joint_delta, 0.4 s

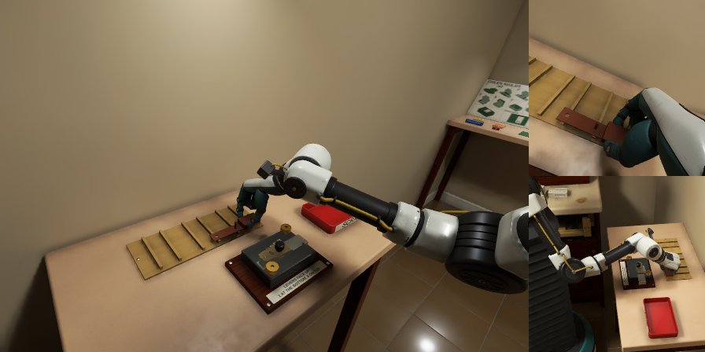R joints 8 33 91 28 -58 34, 513 -426 900, 15 25 -95, 90 -45 3, 14, tips 15 26 124, 15 67 125, 6 44 69, -10 40 61, -21 40 55. Torso joints 429. Base. Camera 276 65 1313, 33 -82 -47, -90 -42 9

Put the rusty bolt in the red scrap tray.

R460609531617519493486t502520494i503480494m500500496r500501497l500500498 B500500500
